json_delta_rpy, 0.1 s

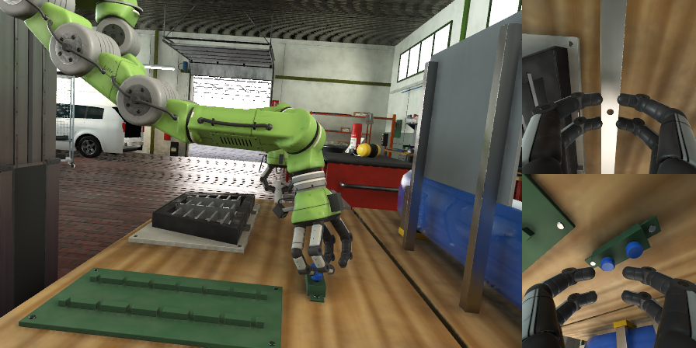R 725 -337 43, 28 -19 -94, 55 83 0, 34, tips 19 -25 131, 18 25 131, -18 25 131, -18 -25 131. L 616 265 74, 0 0 -100, 100 4 0, 17, tips 18 17 131, 18 -16 130, -18 -16 130, -18 18 131. Base. Camera 633 -995 288, -6 99 -12, 99 7 8

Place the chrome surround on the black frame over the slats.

{"left": {"position": {"x": -1.7, "y": -3.3, "z": -0.4}, "rotation": {"roll": -0.1, "pitch": -0.1, "yaw": 4.0}, "grip": 0.02}}
